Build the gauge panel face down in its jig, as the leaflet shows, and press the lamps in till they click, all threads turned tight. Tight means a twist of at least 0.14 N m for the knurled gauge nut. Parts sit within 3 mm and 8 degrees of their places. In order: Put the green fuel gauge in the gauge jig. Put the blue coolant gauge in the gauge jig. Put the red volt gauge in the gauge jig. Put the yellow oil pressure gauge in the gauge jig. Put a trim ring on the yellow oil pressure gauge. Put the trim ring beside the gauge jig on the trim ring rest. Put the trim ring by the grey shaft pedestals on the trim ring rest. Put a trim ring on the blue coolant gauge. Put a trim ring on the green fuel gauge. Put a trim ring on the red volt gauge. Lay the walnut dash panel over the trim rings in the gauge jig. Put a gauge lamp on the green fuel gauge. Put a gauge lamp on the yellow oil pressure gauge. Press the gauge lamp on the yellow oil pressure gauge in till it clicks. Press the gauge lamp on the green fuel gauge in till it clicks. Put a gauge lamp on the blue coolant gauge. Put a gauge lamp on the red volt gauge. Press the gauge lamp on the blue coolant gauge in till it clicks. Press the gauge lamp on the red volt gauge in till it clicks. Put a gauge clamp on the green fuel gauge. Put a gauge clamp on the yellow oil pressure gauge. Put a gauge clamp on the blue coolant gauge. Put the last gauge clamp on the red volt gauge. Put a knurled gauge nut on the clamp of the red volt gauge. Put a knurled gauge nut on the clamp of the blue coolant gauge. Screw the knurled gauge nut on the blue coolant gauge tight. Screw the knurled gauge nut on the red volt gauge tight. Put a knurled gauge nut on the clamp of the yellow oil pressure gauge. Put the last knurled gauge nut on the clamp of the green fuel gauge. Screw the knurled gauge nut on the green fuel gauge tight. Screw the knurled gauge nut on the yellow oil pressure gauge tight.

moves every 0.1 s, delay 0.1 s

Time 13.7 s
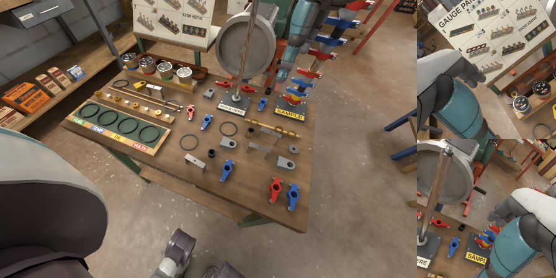C559 R548546333500600500552500585119t521486652i530630654m506630655e633505249 L401530390500600499447499415119t521513652i530370654m506370654e347558304 E531558

hold
B495501500
B482504500
B467508500
B456510500
B454510500
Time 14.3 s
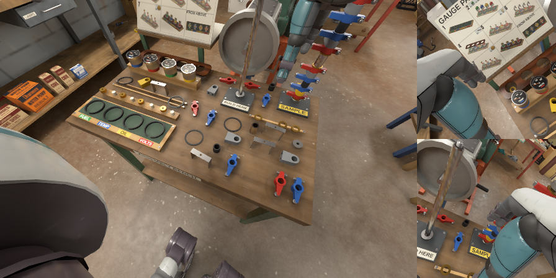C559 R548546333500600500552501585119t521486652i530630654m506630655e632504249 L401530390500600499447499415119t521513652i530370654m506370654e347558303 E531558

B461508500
B477505500
B493503500
B500503501
B499506502
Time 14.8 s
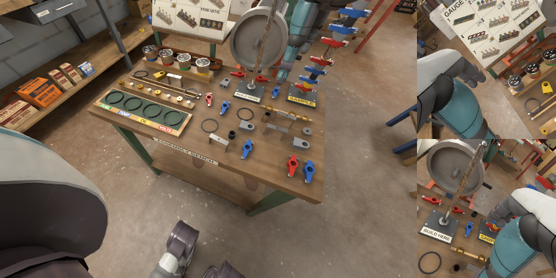C559 R548546333500600500552500585119t521486652i530630654m506630655e633505250 L401529390500600500447500415119t521514652i530370654m506370654e347558304 E531558

B495510503
B491515503
B489518504
B487521505
B486524505
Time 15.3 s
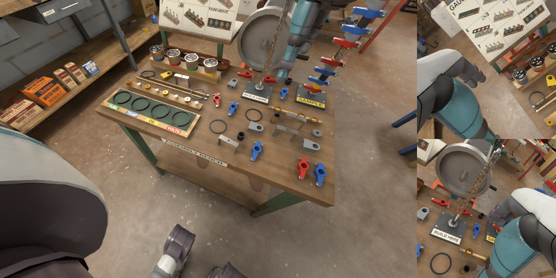C559 R548546333500600500552500585119t521486652i530630654m506630655e633505249 L401530390500600499447499415119t521514652i530370654m506370654e347558304 E531558

B484527506
B482530506
B481532507
B480534508
B479536509
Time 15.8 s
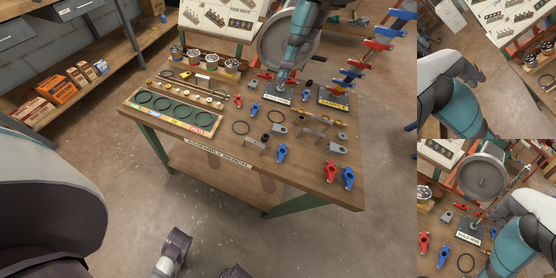C559 R548546333500600500552500585119t521486652i530630654m506630655e633505249 L401530390500600499447499415119t521514652i530370654m506370654e347558304 E531558

B478538508
B477539508
B477539509
B476540510
B476540509
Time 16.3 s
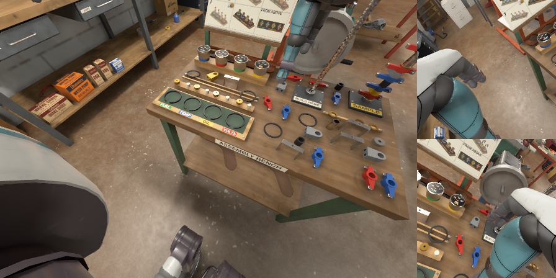C559 R548546333500600500552500585119t521486652i530630654m506630655e635505249 L401530390500600499447499415119t521514652i530370654m506370654e350558304 E531558

B476540509
B477540509
B478539509
B478538508
B479536508
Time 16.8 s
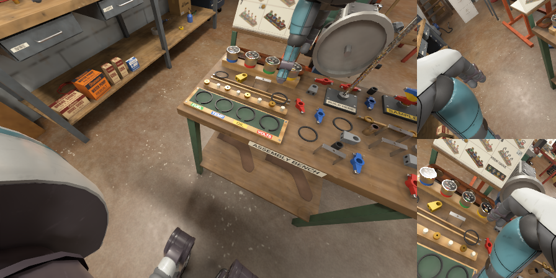C559 R548546333500600500552500585119t521486652i530630654m506630655e635505249 L401530390500600499447500415119t521514652i530370654m506370654e350558304 E531558

B480534508
B481532507
B482530507
B484527506
B486524506
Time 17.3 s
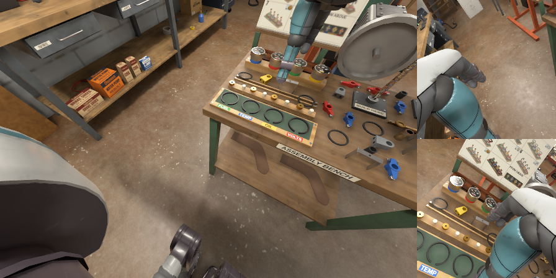C559 R548546333500600500552500585119t521486652i530630654m506630655e635505249 L401530390500600499447500415119t521514652i530370654m506370654e349558304 E531558

B488521504
B490518504
B491515503
B493511503
B496507502
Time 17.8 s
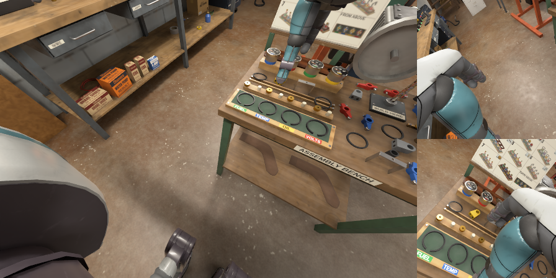C559 R548546333500600500552500585119t521486652i530630654m506630655e634505249 L401530390500600499447500415119t521514652i530370654m506370654e348558304 E531558

hold
hold
hold
hold
hold
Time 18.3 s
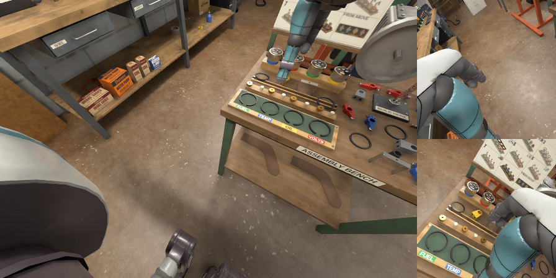C559 R548546333500600500552500585119t521486652i530630654m506630655e632504249 L401530390500600499447499415119t521514652i530370654m506370654e347558304 E531558

hold
hold
hold
E496498
E476489
E446474
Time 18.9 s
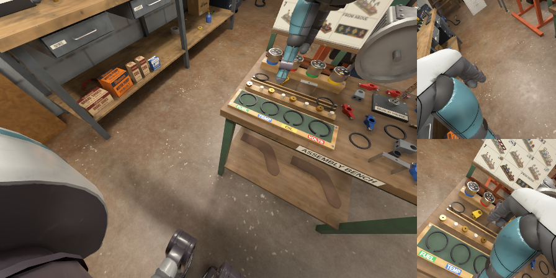C558 R547546333500600500552500586119t521486652i530630654m506630655e632505250 L399530389500600499448499415119t521514652i530370654m506370654e346558302 E531558

E415459
E397451
E400452
E425464
hold
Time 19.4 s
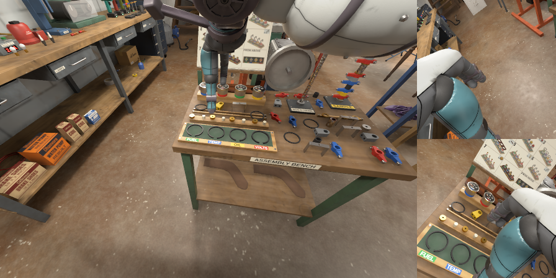C546 R499551340500600500510500599119t521486652i530630654m506630655e611509301 L341534328500600499489499401119t521514652i530370654m506370654e330563227 E506546

hold
hold
hold
hold
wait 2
R511500502500498500500t500503501i500497501m500497500
